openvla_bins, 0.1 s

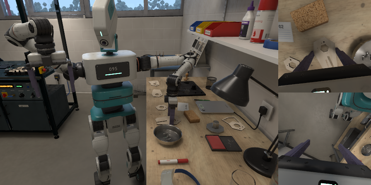R -358 -5 727, 2 91 41, 94 -15 29, 128. L 199 166 1067, 2 91 41, -6 41 -91, 95. Base. Camera 592, -2 -91 -41

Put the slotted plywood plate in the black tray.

128 128 128 128 128 128 255 129 117 125 128 126 127 169 128 128 128
